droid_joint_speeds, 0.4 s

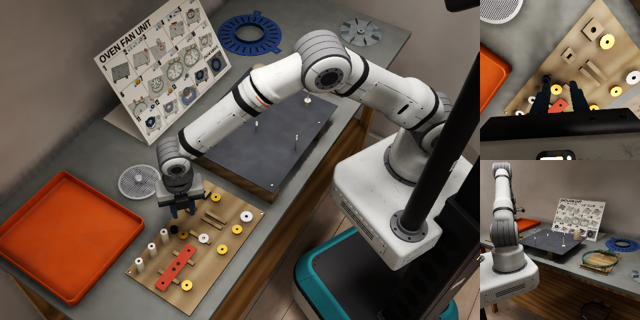R joints -71 46 84 0 50 89, 258 590 79, 0 0 -100, -31 -95 0, 32. Torso joints 493. Base. Camera -401 826 1170, 52 -32 -79, -52 -85 0

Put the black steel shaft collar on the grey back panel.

[-0.03, 0.16, -0.29, -0.02, 0.12, 0.10, 0.71, 0.000, 0.000, 0.000, 0.000]
